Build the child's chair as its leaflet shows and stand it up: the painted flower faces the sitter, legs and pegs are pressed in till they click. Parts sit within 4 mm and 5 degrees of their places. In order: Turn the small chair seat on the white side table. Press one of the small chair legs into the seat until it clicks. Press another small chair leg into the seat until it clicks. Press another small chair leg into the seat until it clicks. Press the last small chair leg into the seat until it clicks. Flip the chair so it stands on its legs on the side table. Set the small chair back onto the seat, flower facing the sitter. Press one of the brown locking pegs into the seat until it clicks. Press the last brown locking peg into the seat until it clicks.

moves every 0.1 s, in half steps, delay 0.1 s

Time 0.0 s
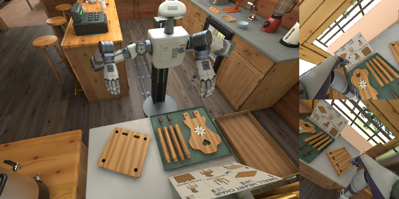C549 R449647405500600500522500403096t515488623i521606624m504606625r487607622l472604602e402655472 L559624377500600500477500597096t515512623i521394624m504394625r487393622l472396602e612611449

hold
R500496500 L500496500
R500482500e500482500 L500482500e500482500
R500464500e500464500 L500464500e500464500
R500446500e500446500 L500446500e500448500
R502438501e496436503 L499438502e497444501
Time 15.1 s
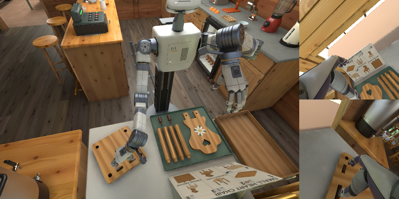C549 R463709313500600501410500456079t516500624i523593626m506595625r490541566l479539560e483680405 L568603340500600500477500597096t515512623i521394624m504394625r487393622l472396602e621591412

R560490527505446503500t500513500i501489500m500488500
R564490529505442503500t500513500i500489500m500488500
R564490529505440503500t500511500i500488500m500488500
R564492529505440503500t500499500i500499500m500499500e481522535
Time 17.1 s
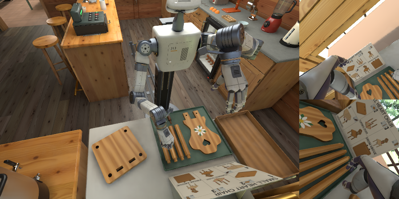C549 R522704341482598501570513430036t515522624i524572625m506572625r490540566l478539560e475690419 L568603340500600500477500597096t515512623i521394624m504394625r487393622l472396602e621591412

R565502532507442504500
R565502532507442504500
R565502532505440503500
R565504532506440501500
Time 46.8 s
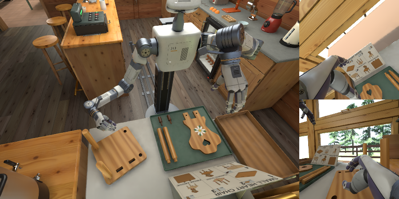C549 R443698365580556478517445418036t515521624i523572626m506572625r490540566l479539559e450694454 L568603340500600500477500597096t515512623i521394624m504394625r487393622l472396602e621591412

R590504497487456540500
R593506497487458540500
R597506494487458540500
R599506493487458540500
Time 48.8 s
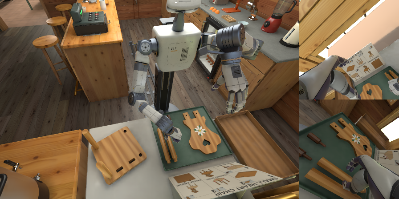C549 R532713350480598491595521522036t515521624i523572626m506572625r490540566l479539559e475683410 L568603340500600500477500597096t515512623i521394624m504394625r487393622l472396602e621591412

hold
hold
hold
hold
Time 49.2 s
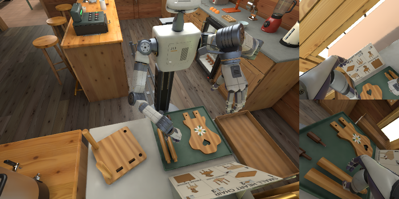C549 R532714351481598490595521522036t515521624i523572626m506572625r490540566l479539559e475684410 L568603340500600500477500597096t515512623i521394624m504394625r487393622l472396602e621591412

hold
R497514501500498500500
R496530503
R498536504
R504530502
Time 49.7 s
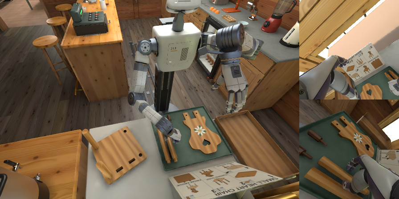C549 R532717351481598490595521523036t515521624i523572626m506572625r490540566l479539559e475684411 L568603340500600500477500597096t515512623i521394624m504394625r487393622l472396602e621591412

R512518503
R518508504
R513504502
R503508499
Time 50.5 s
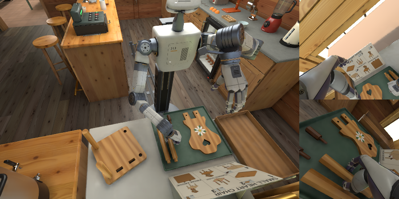C549 R533722351481598490595521522036t515521624i523572626m506572625r490540566l479539559e476685412 L568603340500600500477500597096t515512623i521394624m504394625r487393622l472396602e621591412

hold
Ri501500500
hold
Rt500505501i498501500m498497501
Rt500507500i498497500m499495498
Rt500507500m499495499
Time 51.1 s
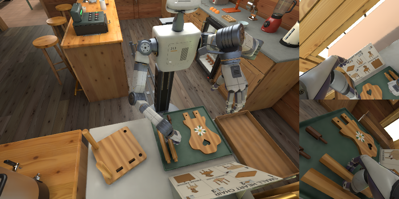C549 R533722351481598490595521522035t515522624i524572625m506572626r490540566l479539559e476685412 L568603340500600500477500597096t515512623i521394624m504394625r487393622l472396602e621591412

Rt499510498i500495499m499495498
Rt499510498i500495499m499495498
Rt498510498i501495499
Ri501495499m500495498
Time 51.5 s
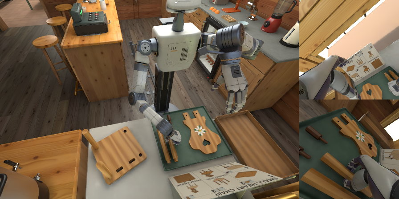C549 R533722351481598490595521522026t515527624i522569625m504568624r490540566l479539559e476685412 L568603340500600500477500597096t515512623i521394624m504394625r487393622l472396602e621591412

Ri501495499
hold
Rt500509499
hold
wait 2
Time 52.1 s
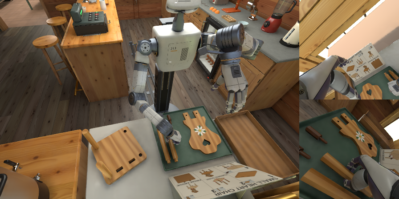C549 R533722351481598490595521522026t514527625i524569625m504568624r490540566l479539559e476685412 L568603340500600500477500597096t515512623i521394624m504394625r487393622l472396602e621591412

R500480500
R498458499503500499500
R490432497505508494500
R478422494513516486500
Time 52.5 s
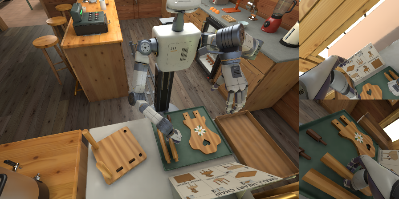C549 R533717351481598491595520522026t514527625i524569625m504568624r490540566l479539559e475685411 L568603340500600500477500597096t515512623i521394624m504394625r487393622l472396602e621591412

R464426491519526478500
R454436489527532471500
R450448489529536468500
R449450486532538467500
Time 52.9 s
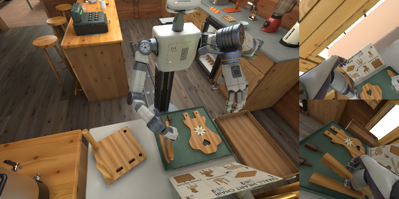C549 R527704350496600506600504507026t514527625i524569625m504568624r490540566l479539559e473683410 L568603340500600500477500597096t515512623i521394624m504394625r487393622l472396602e621591412

R449454486531538468500e463494507
R447456485531538468500
R448460483531538468500
R448462483529538468500
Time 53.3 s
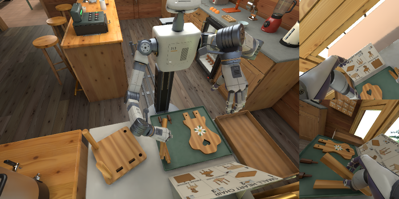C549 R518695348520595524597484482026t514527625i524569625m504568624r490540566l479539559e467682411 L568603340500600500477500597096t515512623i521394624m504394625r487393622l472396602e621591412

R451468483529538468500
R449470482529538468500
R452474481531538468500
R450476480531538468500
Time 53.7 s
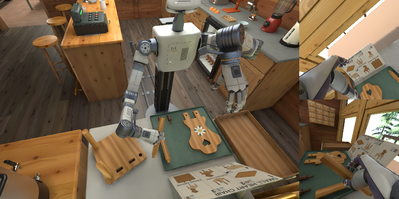C549 R510689345546582533584471455026t514527625i524569625m504568624r490540566l479539559e464683414 L568603340500600500477500597096t515512623i521394624m504394625r487393622l472396602e621591412

R452480481531538468500
R452482481529538468500
R454486480529538468500
R453488477529538468500
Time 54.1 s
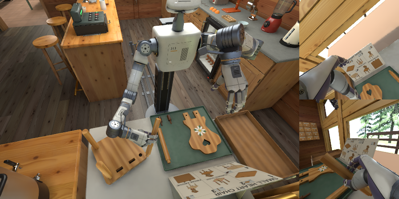C549 R501684341570564533563467430026t514527625i524569625m504568624r490540566l479539559e463685417 L568603340500600500477500597096t515512623i521394624m504394625r487393622l472396602e621591412

R454492475530538466500
R454494475530538466500
R458498477531538468500
R459498475531538468500
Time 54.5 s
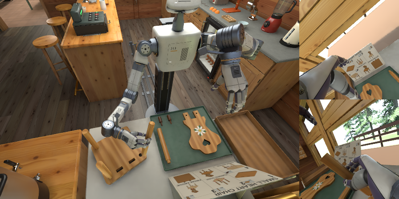C549 R494682336588540524536472411026t514527625i524569625m504568624r490540566l479539559e463688421 L568603340500600500477500597096t515512623i521394624m504394625r487393622l472396602e621591412

R460502474529538468500
R458506473529538468500
R461514474528536469500
R465520476527534473500
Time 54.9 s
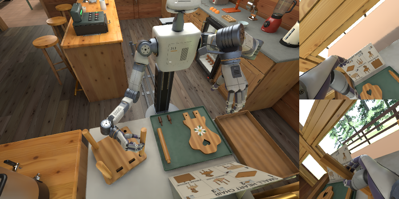C549 R486681331598518507509486401026t514527625i524569625m504568624r490540566l479539559e465691425 L568603340500600500477500597096t515512623i521394624m504394625r487393622l472396602e621591412

R479530483518522482500
R488532492509512491500
R499524497
R500512500
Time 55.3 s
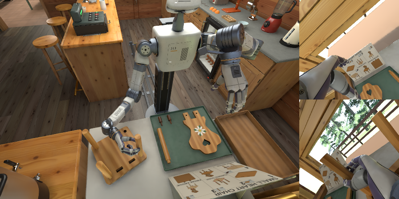C549 R482686328600507495495496400026t514527625i524569625m504568624r490540566l479539559e468693428 L568603340500600500477500597096t515512623i521394624m504394625r487393622l472396602e621591412

R500502500
hold
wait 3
R499500502504500502500
R499502502507500504500
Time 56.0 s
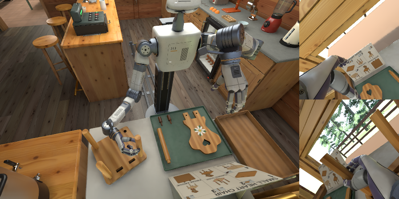C549 R482687327600507495495496400026t514527625i524569625m504568624r490540566l479539559e468694429 L568603340500600500477500597096t515512623i521394624m504394625r487393622l472396602e621591412

R497506501
R499510502
R500514500
R502516501
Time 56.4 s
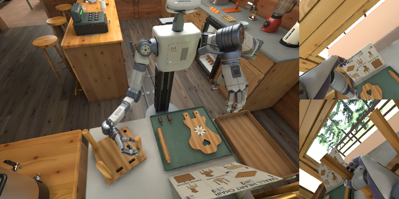C549 R482688328599509495495499400026t514527625i524569625m504568624r490540566l479539559e468694429 L568603340500600500477500597096t515512623i521394624m504394625r487393622l472396602e621591412

hold
R500504500
hold
hold
hold
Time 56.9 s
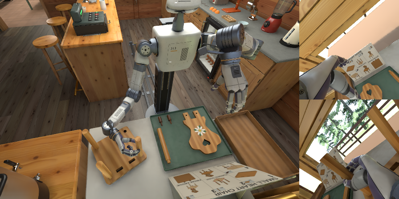C549 R482690328599509495495499400026t514527625i524569625m504568624r490540566l479539559e468694429 L568603340500600500477500597096t515512623i521394624m504394625r487393622l472396602e621591412

R500502500t503520494i499493498m502495499r500500499l500500499
R500506500t505535486i498485496m502488496r500500497l501500497
R500510500t507546476i497478493m501481492
R500512500t506544477i497477492m500480491r500500497
R500514500t506542478m500479491r500500497l501501497
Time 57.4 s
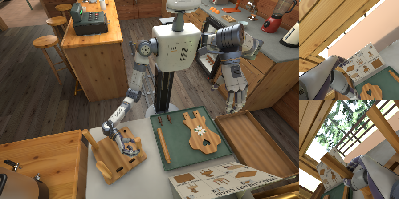C549 R482691328599509495495499400024t515530624i524569625m506569625r490540564l479539557e468694429 L568603340500600500477500597096t515512623i521394624m504394625r487393622l472396602e621591412

R500516500
R502518501r500500497
R502522501t504541479r500500497l500500498
R500526500
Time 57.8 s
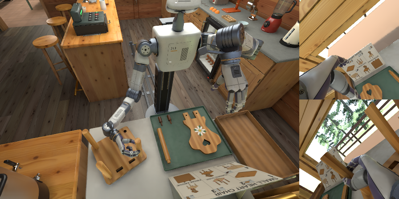C549 R482693328600508495495498400023t517531624i524570625m507569625r490540561l479540554e468694429 L568603340500600500477500597096t515512623i521394624m504394625r487393622l472396602e621591412

R500530500
R500534500m498478490r500501498l500501498
R501532498
R501530498t501543477i497478492m497481491r500501498
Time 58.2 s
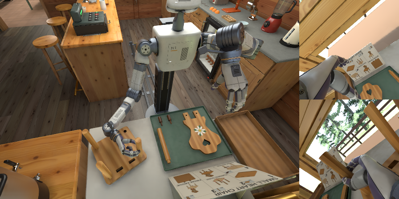C549 R482694328600508494495497400023t520531624i524569625m508568625r490540558l479540552e468693429 L568603341500600500477500597096t515512623i521394624m504394625r487393622l472396602e621591412

R501528498
Rm497481492r500501499l500501500
hold
hold
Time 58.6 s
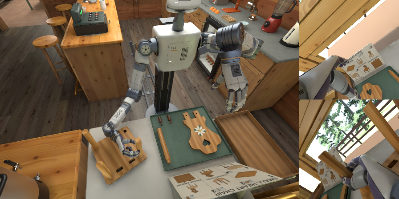C549 R482695328600508494495497400023t523531624i524569625m506568624r490542556l478541551e468693429 L568603341500600500477500597096t515512623i521394624m504394625r487393622l472396602e621591412

R501518498t499543477r499501499
R501510498
R501504498
R501498498
R501494498
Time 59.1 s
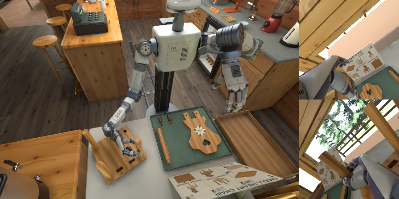C549 R482695328599508495495498400023t522531624i523569625m506568624r490543556l478542551e468694429 L568603340500600500477500597096t515512623i521394624m504394625r487393622l472396602e621591412

R501490498
hold
hold
hold
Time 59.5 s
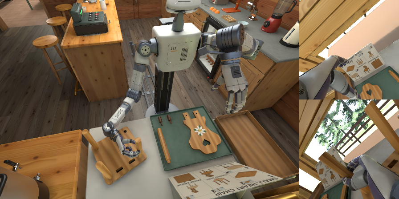C549 R482694328599509495495499400023t520531624i522569625m505568624r490543556l478542551e468694429 L568603340500600500477500597096t515512623i521394624m504394625r487393622l472396602e621591412

hold
R502500501t501524491i500489497m500490496
R502504501t500499500i500499500m500499500
R500506500t500498500i500502500m500502500
Rt500496500i500504500m500504500
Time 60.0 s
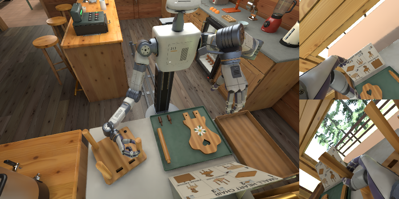C549 R482694328599509495495499400026t520529625i523570625m505569625r490543556l478542551e468694429 L568603340500600500477500597096t515512623i521394624m504394625r487393622l472396602e621591412

R495502502t499491499i500506500m500506500r500499502l500499502
R488502503t497491499i501506500m501506500r501497503l500499504
R463500508498496504500t496495499i501501500m501501500r500498506l500499503
R442498518495492506500t497500500i501497500m501497500r500499504l501499505
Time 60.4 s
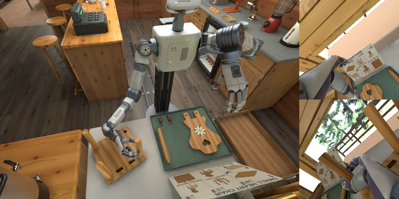C549 R481694328599509495495499400041t518520624i523576625m505576625r490540558l478541554e468693429 L568603340500600500477500597096t515512623i521394624m504394625r487393622l472396602e621591412

R441500543486482515500r500500503
R461504566477470524500r500500502l501499504
R485508580472462531500t499501500r500500502
R502506579468460533500t499500500r500500502
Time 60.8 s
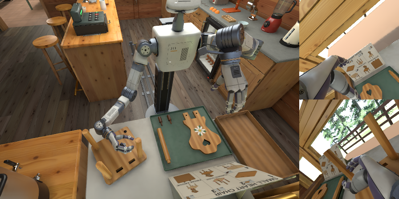C549 R471695337598520507509489401036t516521624i524572625m506572625r490540563l479539558e460691429 L568603340500600500477500597096t515512623i521394624m504394625r487393622l472396602e621591412

R511508572468460533500r500500502l500500501
R517508566468458533500r500500502
R522510560470458534500
R526508551471460532500
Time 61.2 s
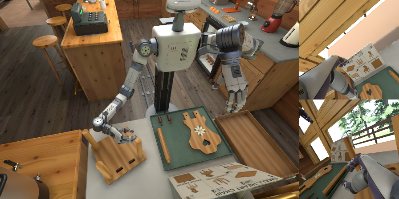C549 R473697351587544524538474411036t515521624i524572625m506572625r490540565l479539559e454690433 L568603340500600500477500597096t515512623i521394624m504394625r487393622l472396602e621591412

R533508543469460532500
R535506537469460532500e482492505
R541508531468458533500e476486504
R546508525471460532500e479486498
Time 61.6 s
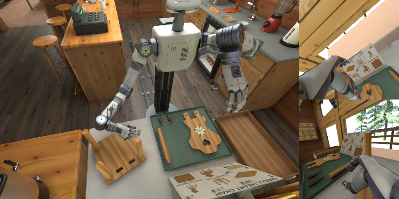C549 R478700359568566533564469430036t515521624i524572625m506572625r490540566l479539559e452690435 L568603340500600500477500597096t515512623i521394624m504394625r487393622l472396602e621591412

R549508517469460532500e482486491
R555508511469460532500e478482487
R558506504468460533500e482480478
R563508498468460533500
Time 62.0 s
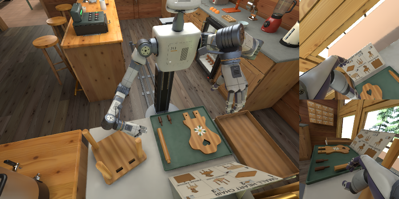C549 R487702363543584533586474456036t515521624i524572625m506572625r490540566l479539559e448687434 L568603340500600500477500597096t515512623i521394624m504394625r487393622l472396602e621591412

R569508491469460532500
R573508487469460532500
R577508480469460532500
R579508474469460532500
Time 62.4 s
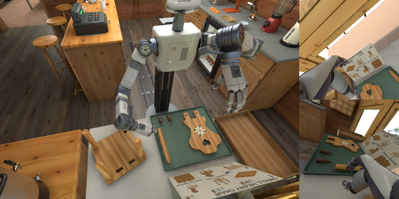C549 R498704361516596522598487484036t515521624i524572625m506572625r490540566l479539559e449684427 L568603340500600500477500597096t515512623i521394624m504394625r487393622l472396602e621591412

R582508464469462532500
R586510460468462533500
R586518457469462532500
R577524462473466527500
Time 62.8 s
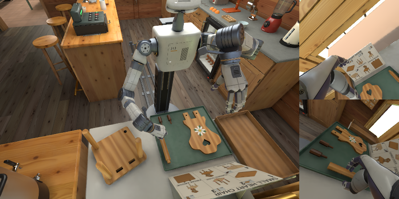C549 R513706354492600503599508510036t515521624i524572625m506572625r490540566l479539559e457681416 L568603340500600500477500597096t515512623i521394624m504394625r487393622l472396602e621591412

R553534473482476518500
R527538486491488509500
R506530496
R500514500498500499500
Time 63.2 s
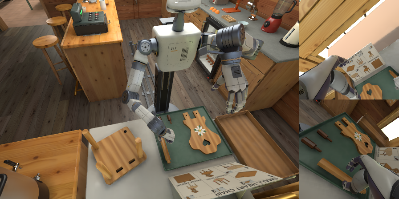C549 R521712348481598491595521523036t515521624i524572625m506572625r490540566l479539559e465679409 L568603340500600500477500597096t515512623i521394624m504394625r487393622l472396602e621591412

hold
hold
hold
hold
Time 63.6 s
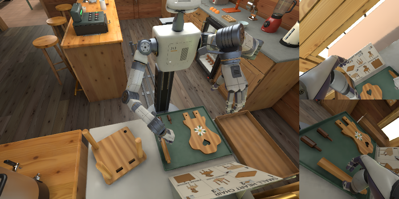C549 R522713348481598490595520522036t515521624i524572625m506572625r490540566l479539559e465680409 L568603340500600500477500597096t515512623i521394624m504394625r487393622l472396602e621591412

hold
R496514500
R496528500499500502500
R496538500
R498536499
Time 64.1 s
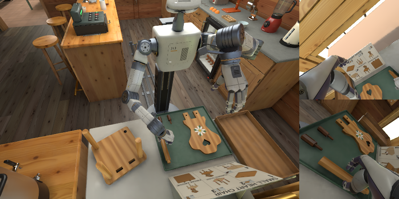C549 R521716349481598490595521522036t515521624i524572625m506572625r490540566l479539559e465680410 L568603340500600500477500597096t515512623i521394624m504394625r487393622l472396602e621591412

R498530499
R500522500
R500512500
hold
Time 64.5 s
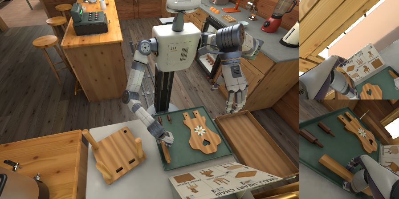C549 R521722348481598490595521522036t515521624i524572625m506572625r490540566l479539559e465681411 L568603340500600500477500597096t515512623i521394624m504394625r487393622l472396602e621591412

hold
Rt501506500i498500500m499497500
Rt500505500m499496499
Rt500507500i498498500m499495498
Rt499507499i500495499m499495498
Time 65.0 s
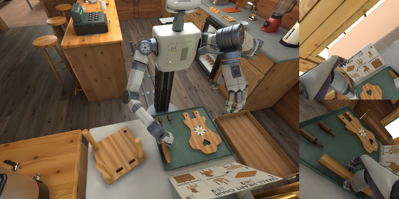C549 R521722348481598490595521522031t516525624i522572625m505570625r490540566l479539559e465681411 L568603340500600500477500597096t515512623i521394624m504394625r487393622l472396602e621591412

Rt499509499i501495499m499495498
Rt499510498m499495498
Rt499510498m499495498
Rt499510498
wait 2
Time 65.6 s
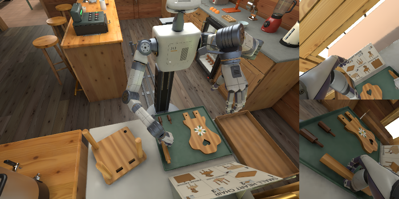C549 R521722348481598490595521522026t514527625i523569625m503568623r490540566l479539559e465682412 L568603340500600500477500597096t515512623i521394624m504394625r487393622l472396602e621591412

R500480500 L507518504502502510500
R499460502501502498500 L517540506502506523500
R485436508505508494500 L531570510503510539500
R469428518512516488500 L539590515504514551500
R446436534521524479500 L542604518505514558500
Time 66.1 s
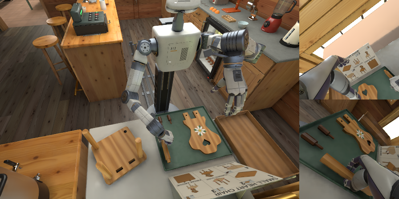C549 R519714349483598492596518520026t514528625i523570625m503568623r490540566l479539559e462680411 L571612341484599502482495598096t515512623i521394624m504394625r487393622l472396602e634604413

R427450544527532471500e448512548 L540610518506514561500e602634546
R416460548531536468500 L539616517506514561500
R417464546531538468500 L539618517506516561500
R421466544531538468500 L540622518504516560500
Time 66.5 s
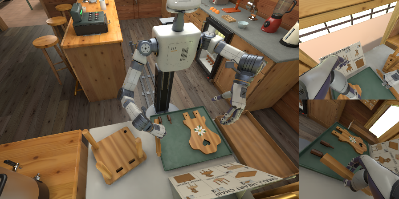C549 R508705357498600509600501504026t514528625i523570625m503568623r490540566l479539559e454682418 L576629344452588507493488599096t515512623i521394624m504394625r487393622l472396602e648623420

R423468540533538469500 L541628516504516560500
R422470536534538468500 L539630517505514558500
R424472532533538469500 L537630516507514559500
R428474529531538468500 L535632515505514558500
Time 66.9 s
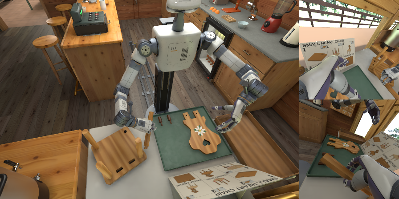C549 R495699365523594526596483478026t514528625i523570625m503568623r490540566l479539559e446684430 L582651348424563515508486599096t515512623i521394624m504394625r487393622l472396602e656648434

R430474528531538468500 L535634515505514558500
R433476523531538468500 L532632516504514555500
R435478519532538467500 L529626514506514552500
R438480517531538468500 L521604512504512542500
